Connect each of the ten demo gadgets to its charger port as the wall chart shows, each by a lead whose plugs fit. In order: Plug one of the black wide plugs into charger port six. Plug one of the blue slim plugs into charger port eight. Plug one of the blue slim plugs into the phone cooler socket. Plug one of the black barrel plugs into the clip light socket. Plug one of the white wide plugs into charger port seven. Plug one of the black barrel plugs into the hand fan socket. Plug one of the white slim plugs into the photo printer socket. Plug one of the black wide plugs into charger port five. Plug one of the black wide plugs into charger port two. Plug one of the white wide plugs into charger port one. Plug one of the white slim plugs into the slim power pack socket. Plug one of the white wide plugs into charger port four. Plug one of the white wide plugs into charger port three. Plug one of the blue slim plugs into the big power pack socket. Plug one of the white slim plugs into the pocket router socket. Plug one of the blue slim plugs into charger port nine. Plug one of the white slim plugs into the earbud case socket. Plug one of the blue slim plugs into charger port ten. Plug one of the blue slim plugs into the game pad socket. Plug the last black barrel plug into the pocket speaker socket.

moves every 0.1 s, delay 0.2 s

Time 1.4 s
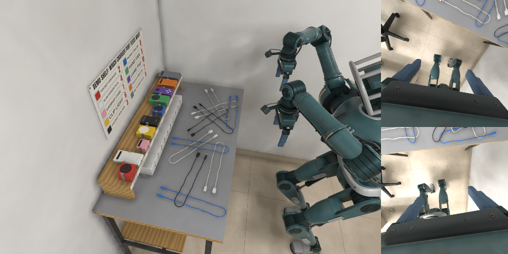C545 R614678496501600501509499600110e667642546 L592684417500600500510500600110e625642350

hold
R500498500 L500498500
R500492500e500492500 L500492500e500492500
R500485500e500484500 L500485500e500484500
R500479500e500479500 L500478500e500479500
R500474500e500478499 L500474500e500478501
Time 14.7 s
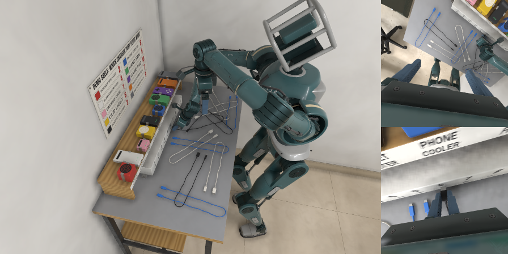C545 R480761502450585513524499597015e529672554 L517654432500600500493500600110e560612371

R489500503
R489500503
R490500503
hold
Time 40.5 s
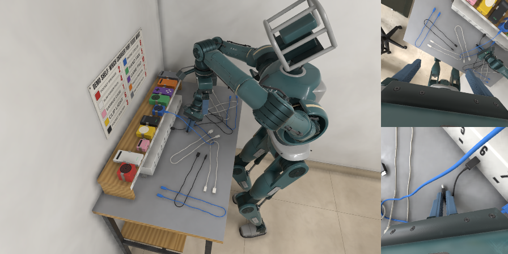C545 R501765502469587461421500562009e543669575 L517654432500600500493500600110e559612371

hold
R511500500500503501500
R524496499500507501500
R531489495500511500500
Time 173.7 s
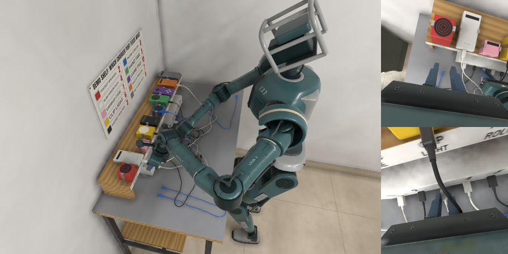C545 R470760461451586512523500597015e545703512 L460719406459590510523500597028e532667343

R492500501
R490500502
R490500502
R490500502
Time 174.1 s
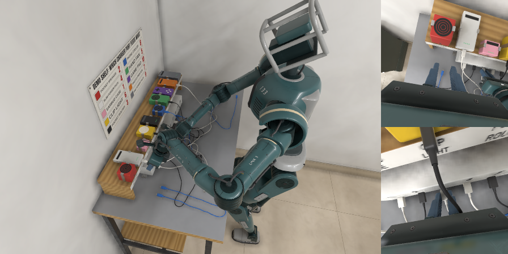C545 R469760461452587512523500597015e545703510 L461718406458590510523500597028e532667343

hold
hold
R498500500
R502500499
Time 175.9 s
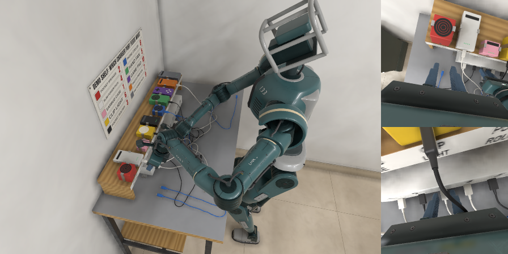C545 R468760461450586512523500597028e545703511 L460719406459590510523500597028e532667343

R508486498
R515470495
R513455496500501500500
R507448499
R505442506500503500500e489479512
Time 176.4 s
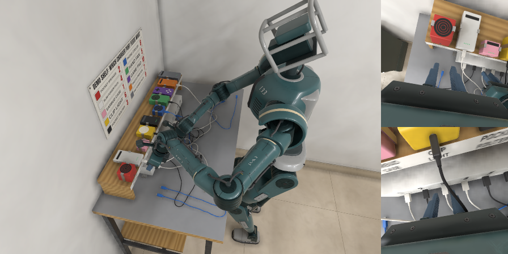C545 R473749460450586512523500597028e544702515 L460719406459590510523500597028e532667343

R509443516500505499500e491480517
R517459533500510499500e499490528
R525479548500515500500e508502537
R530493557500517500500e515509542
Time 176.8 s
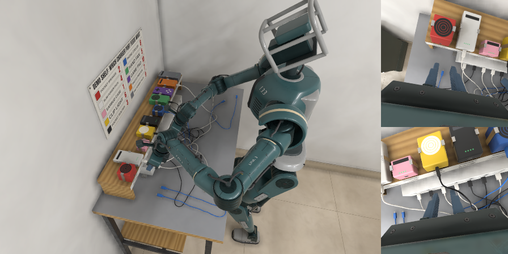C545 R477728466451586515530500595028e542695522 L460719406459590510523500597028e532667343

R531498559500517499500e519510542
R532500559501518499500e521509540
R532500558501518500500e523506540
R531500558500518500500e522492546
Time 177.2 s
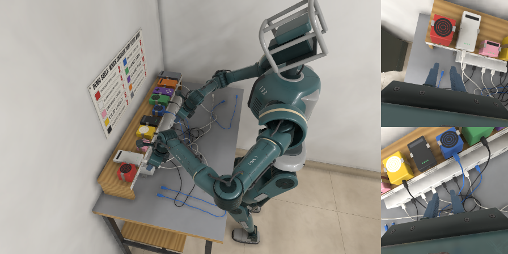C545 R490726490456586526552500585028e549699540 L460719406459590510523500597028e532667343

R531499559500518499500e520475551
R531499559500518499500e521465551
R531499558500517499500e526462549
R532499558500517500500e531464544
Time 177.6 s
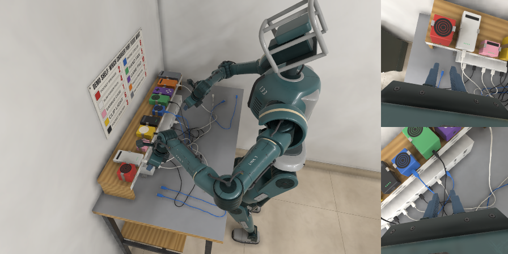C545 R503726515464586536572500570028e559691560 L460719406459590510523500597028e532667343

R532499559500518500500e537475538
R532500559500518499500e542485532
R531499558500518499500
R532499558500517499500
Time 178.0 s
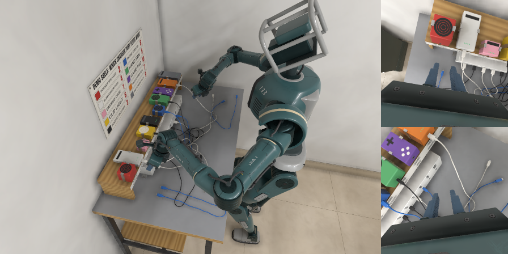C545 R516726539475586544587500550028e574680577 L460719406459590510523500597028e532667343

R532500558500517500500
R532500558500517500500
R531501557500517500500
R529508553500515499500
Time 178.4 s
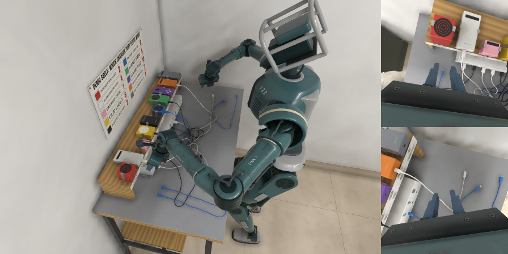C545 R530726564487587548596500526028e595675586 L460719406459590510523500597028e532667343

R525518546500513500500
R516528528501508500500
R506531511
R500521501
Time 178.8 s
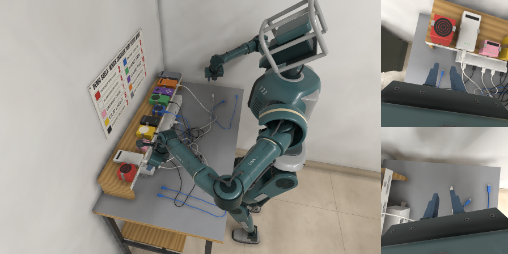C545 R540733582496587550600500508028e609671588 L460719406459590510523500597028e532667343

hold
hold
hold
hold
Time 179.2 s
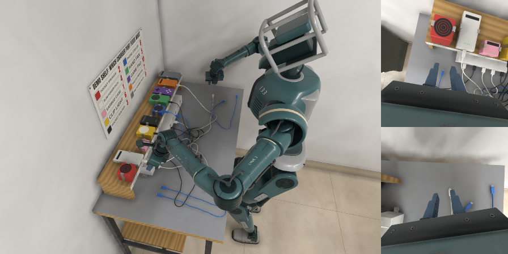C545 R540738582496587550600500508028e608673588 L460719406459590510523500597028e532667343

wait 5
R499500500
hold
hold
hold
R509486493498506500500
R518474486497513500500
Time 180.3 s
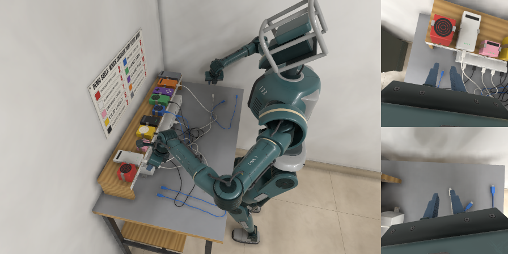C545 R539738582496587550600500508028e608673588 L460719406459590510523500597028e532667343

R523477483495522500500
R524490483494530501500
R523504483493533502500
R523517483494531502506
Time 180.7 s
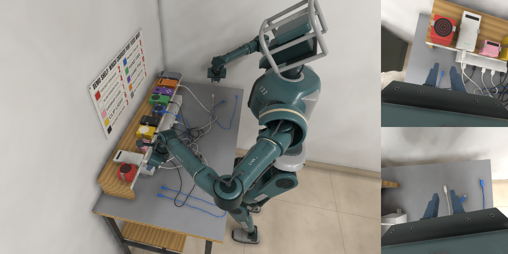C545 R547730577507589545599500484028e609671588 L460719406459590510523500597028e532667343

R522535486496523502500
R518548489497515501500
R512549493498508501500e496509498
R506542496e495510498
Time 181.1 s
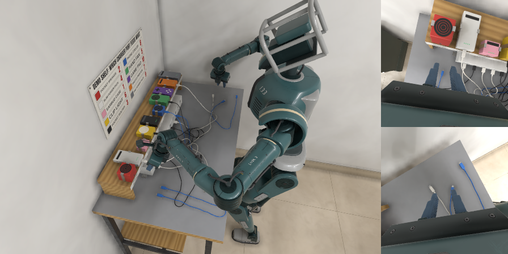C545 R556740570520592533585500448034e610674588 L460719406459590510523500597028e532667343

R503534499e494511497
R502529499500500500500
R500517500
R499506500
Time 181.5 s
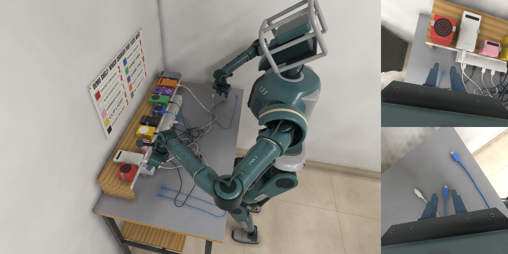C545 R559757569521593531582500443034e608678587 L460719406459590510523500597028e532667343

hold
hold
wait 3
R501505500500499500500
R502510501
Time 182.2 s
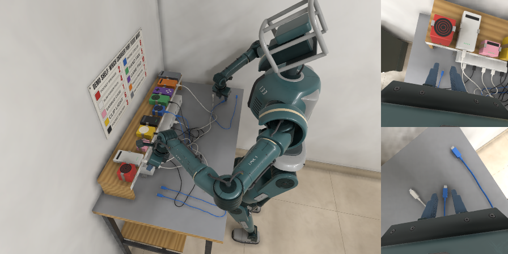C545 R559760569521593531582500443034e607679586 L460719406459590510523500597028e532667343

R501511500
R500509500
R500507500
R500505500
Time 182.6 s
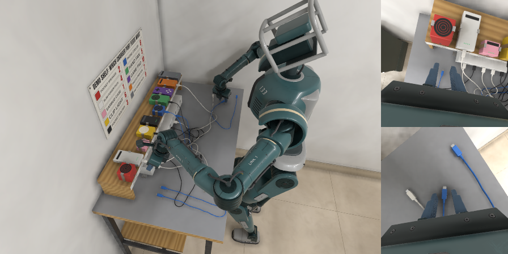C545 R559764569521593531583500444034e607681586 L460719406459590510523500597028e532667343

R500504500
R500504500
hold
hold
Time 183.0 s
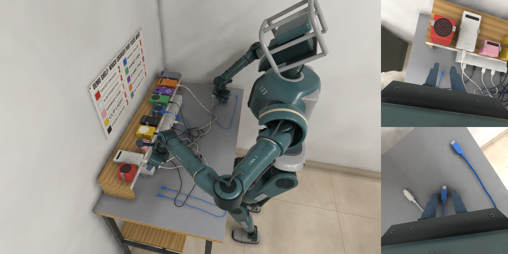C545 R559766569521593531583500444034e606681586 L460719406459590510523500597028e532667343

R500502500500500500466
hold
hold
hold
hold
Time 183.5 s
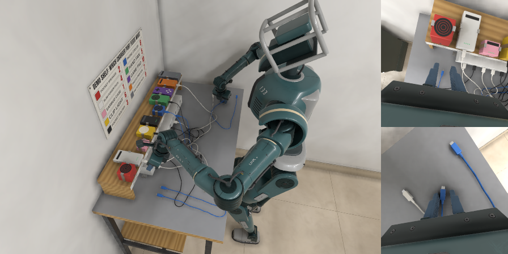C545 R560766568522593531583499444017e606681586 L461719406458590510523500597028e532667343

hold
hold
hold
R497486507500495500500
R493470513500489501500
